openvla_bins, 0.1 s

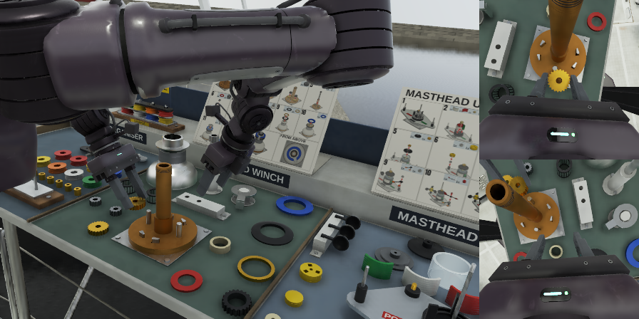R -61 57 843, -41 72 56, 60 -25 76, 57. L -241 91 868, 45 89 12, -38 31 -87, 44. Base. Camera 501, 8 -93 -37

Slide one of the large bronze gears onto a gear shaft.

128 128 128 128 128 128 131 135 129 128 128 128 128 75 128 128 128
